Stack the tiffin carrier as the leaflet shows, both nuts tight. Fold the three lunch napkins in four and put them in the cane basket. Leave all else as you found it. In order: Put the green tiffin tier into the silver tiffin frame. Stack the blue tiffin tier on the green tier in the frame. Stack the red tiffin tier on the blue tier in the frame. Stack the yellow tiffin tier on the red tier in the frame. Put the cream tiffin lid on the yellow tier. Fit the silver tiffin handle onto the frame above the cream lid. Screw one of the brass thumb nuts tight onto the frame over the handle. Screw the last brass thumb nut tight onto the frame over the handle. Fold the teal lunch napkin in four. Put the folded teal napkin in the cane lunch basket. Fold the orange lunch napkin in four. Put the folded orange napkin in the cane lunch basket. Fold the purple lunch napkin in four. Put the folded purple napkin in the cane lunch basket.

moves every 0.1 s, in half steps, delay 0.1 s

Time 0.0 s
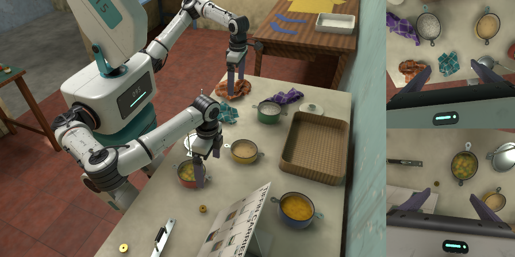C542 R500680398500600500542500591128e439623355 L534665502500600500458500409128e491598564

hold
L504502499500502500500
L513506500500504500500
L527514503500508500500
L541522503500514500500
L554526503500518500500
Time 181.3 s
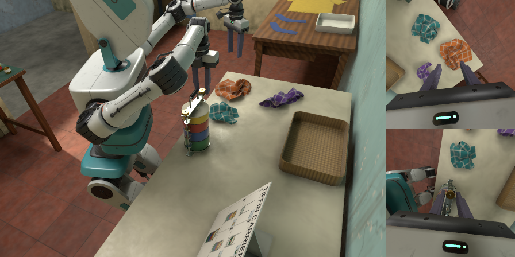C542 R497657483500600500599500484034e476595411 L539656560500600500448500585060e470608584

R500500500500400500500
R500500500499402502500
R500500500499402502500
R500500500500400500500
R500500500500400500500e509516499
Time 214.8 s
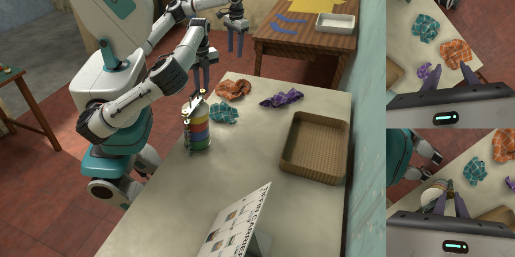C542 R497657482500600500592500538024e476594411 L539655560500600500448500585060e470608584

R500502500500544500500
R500502500500578500500
R502502501500556500500e488482504
R502502501500520500500
hold
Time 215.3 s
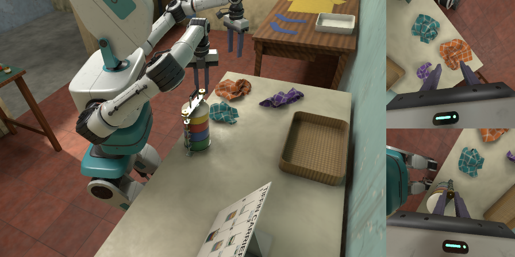C542 R497657482500600500600500499024e474591411 L538655560500600500448500585060e470608584

hold
R502502501500544500500
R502502501500582500500
R502502501500560500500
hold
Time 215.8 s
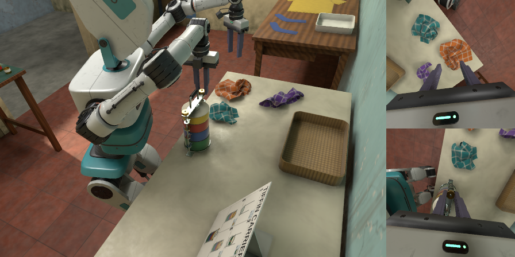C542 R497657482500600500592500461024e472589412 L538655560500600500448500585060e470608584

hold
R502502501500500500500
hold
R502502501500508500500
R502502501500544500500
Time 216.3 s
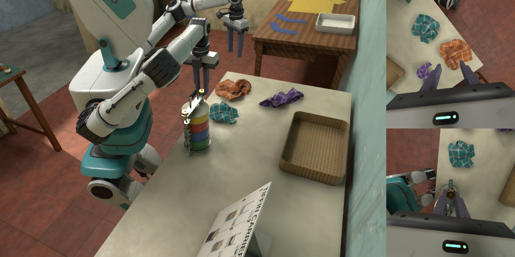C542 R497657482500600500590500457024e472588412 L538655560500600500448500585060e470608584

R502502501498576499500e480476510
R502502501498558499500
hold
hold
hold
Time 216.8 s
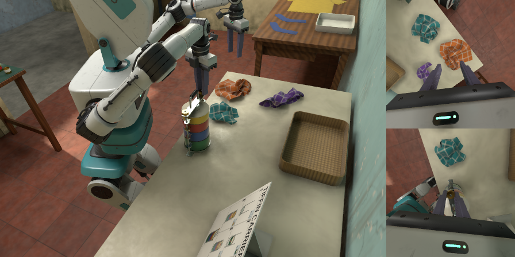C542 R497657482499600500567500426024e469585413 L538655560500600500448500585060e470608584

R502502501501544498500
R502502501501582498500
R502502501498560499500
R502502501498522499500
hold
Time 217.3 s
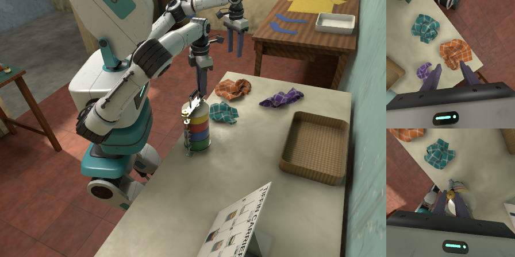C542 R497657482499600500532500405024e466582415 L538655560500600500448500585060e470608584

hold
R502502501501544498500
R502502501501582498500e473478516
R502502501501558498500
R502502501498520499500
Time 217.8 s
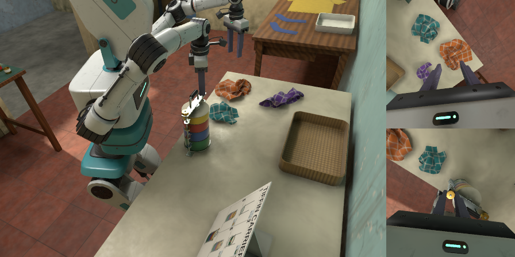C542 R497657482500600500494500400024e463579417 L538655560500600500448500585060e470608584

hold
hold
R502502501501544498500
R502502501501582498500
R502502501500560500500
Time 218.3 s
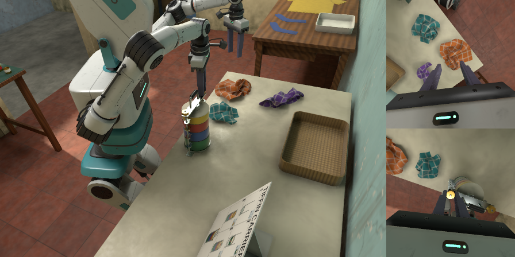C542 R497657483500600500461500408024e460577418 L538655560500600500448500585060e470608584

hold
hold
hold
R502502501498544499500
R502502501498582499500
